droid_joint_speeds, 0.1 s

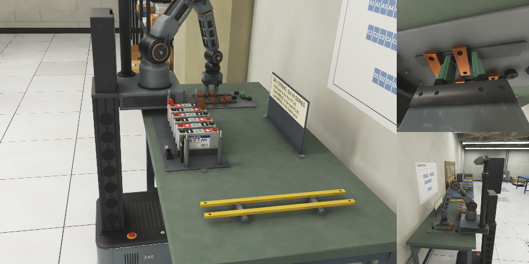R joints -20 31 133 1 16 -71, 359 111 30, -1 0 -100, 100 1 -1, 36. Torso joints 579. Base. Camera -141 -1825 739, 20 88 -42, 98 -21 4

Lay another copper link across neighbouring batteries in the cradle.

[0.02, 0.00, 0.01, 0.00, 0.00, -0.02, 0.66, 0.000, 0.000, 0.000, 0.00]
